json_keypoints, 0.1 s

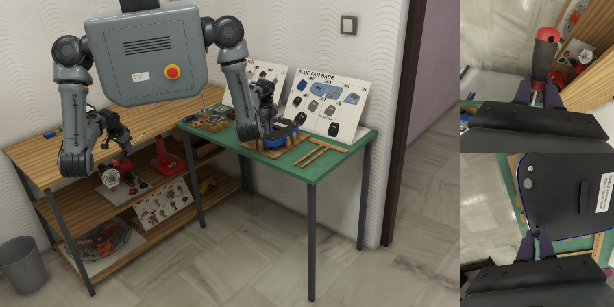R 315 -415 120, 0 0 -100, 58 -82 0, 14. L 312 222 143, 37 -11 -92, 67 72 19, 27. Base. Camera -1214 -107 933, 86 -7 -51, -14 -98 -11
{"right": {"points": [315.2, -415.2, 239.9, 305.3, -401.1, 119.9, 325.1, -429.2, 119.9]}, "left": {"points": [267.7, 235.2, 254.2, 327.8, 239.1, 147.8, 296.5, 205.5, 139.1]}, "base": [0.0, 0.0, 0.000]}

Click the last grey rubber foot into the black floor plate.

{"right": {"points": [316.2, -414.3, 234.9, 310.5, -406.0, 114.9, 322.0, -422.4, 114.9]}, "left": {"points": [267.6, 235.3, 254.4, 318.8, 229.6, 145.6, 305.4, 215.2, 141.9]}, "base": [-0.1, -0.1, 0.000]}
